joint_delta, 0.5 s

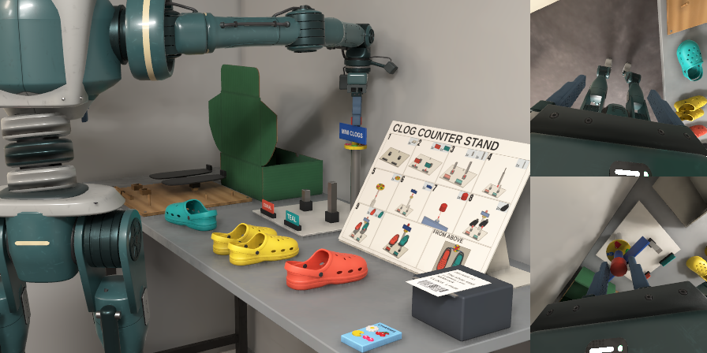R joints 93 72 -99 47 -85 86 -107, 428 -661 1045, 1 1 -100, -99 14 -1, 34. L joints 106 24 -100 132 -81 78 -75, 271 51 1077, 0 0 -100, 0 -100 0, 110. Torso joints 493. Base. Camera -1431 -455 1294, 98 1 -21, 1 -100 -1

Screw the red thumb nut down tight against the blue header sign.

R500501500501500500509485 B500500500
